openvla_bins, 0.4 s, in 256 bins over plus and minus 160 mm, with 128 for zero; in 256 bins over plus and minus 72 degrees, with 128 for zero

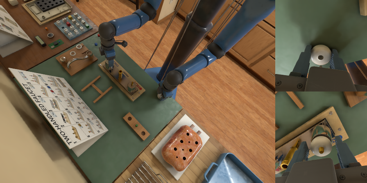R -169 -186 859, -13 40 91, -38 -87 32, 60. L 146 26 899, -13 40 91, -24 -90 36, 42. Base. Camera 1702, 13 -40 -91

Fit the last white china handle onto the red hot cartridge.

129 120 114 127 128 128 163 122 119 111 128 128 128 88 128 128 128
